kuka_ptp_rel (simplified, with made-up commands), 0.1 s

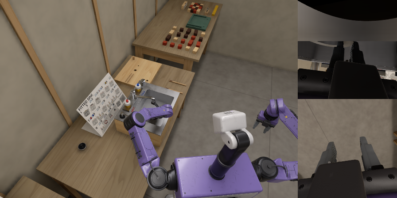R joints 99 98 104 127 49 140 13, 341 -401 328, 0 0 -100, 59 81 0, 50. L joints 108 22 46 88 -95 -74 -46, 643 209 146, 54 38 -76, -58 82 0, 17. Torso joints 764. Base. Camera -231 310 1323, 65 -5 -76, -8 -100 0

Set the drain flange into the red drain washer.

R: PTP_REL {A1 0.00, A2 0.06, A3 -0.01, A4 0.01, A5 0.02, A6 -0.02, A7 -0.03}
L: PTP_REL {A1 -0.71, A2 0.03, A3 -0.29, A4 -1.32, A5 -0.53, A6 1.14, A7 -0.96}
L: GRIP(0.0)
